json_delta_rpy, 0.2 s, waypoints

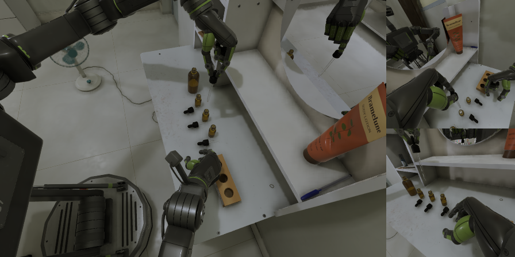R 499 55 55, -19 64 -74, 96 29 0, 17, tips 15 24 124, 15 69 125, 6 43 74, -10 40 66, -22 39 60. L 571 205 244, -12 -33 -94, -91 42 -3, 0, tips 15 -39 124, 17 -56 125, 7 -45 65, -10 -42 58, -21 -41 53. Base. Camera 428 -161 594, 13 50 -86, 98 -19 4

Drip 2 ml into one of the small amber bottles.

{"right": {"position": {"x": 0.1, "y": -0.1, "z": -0.1}, "thumb": {"thumb_x": 0.1, "thumb_y": -0.1, "thumb_z": 0.0}, "index": {"index_x": -0.1, "index_y": 0.3, "index_z": 0.0}, "middle": {"middle_x": -0.1, "middle_y": 0.0, "middle_z": 0.1}, "ring": {"ring_x": 0.0, "ring_y": 0.0, "ring_z": 0.1}, "little": {"little_x": 0.2, "little_y": 0.0, "little_z": 0.1}}, "left": {"position": {"x": -6.1, "y": 42.6, "z": 11.4}, "rotation": {"roll": 0.4, "pitch": 0.2, "yaw": 4.7}, "thumb": {"thumb_x": 0.1, "thumb_y": -4.2, "thumb_z": -1.0}, "index": {"index_x": -0.2, "index_y": 4.8, "index_z": -1.9}, "middle": {"middle_x": 0.0, "middle_y": 0.0, "middle_z": -0.1}, "ring": {"ring_x": -0.2, "ring_y": 0.6, "ring_z": 0.2}, "little": {"little_x": 0.6, "little_y": 0.3, "little_z": 0.9}}, "base": {"forward": 0.0, "left": 0.1, "turn_left": 0.0}}
